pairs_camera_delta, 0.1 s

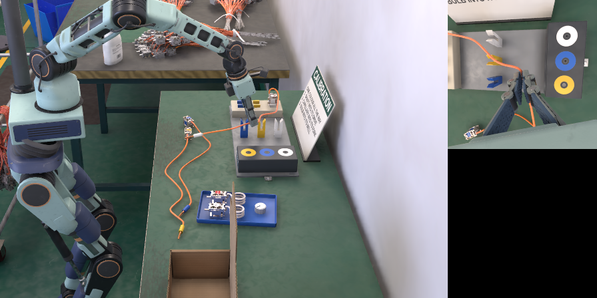R 95 -97 2057, 28 74 61, 31 53 -79, 4. Base. Camera 1887, 2 -86 -51

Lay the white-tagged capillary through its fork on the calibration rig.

position x=+29 y=+7 z=-12 rotation rx=-2.7 ry=+2.9 rz=+7.8 grip=-4 | base forward=+0 left=+0 turn_left=+0.0
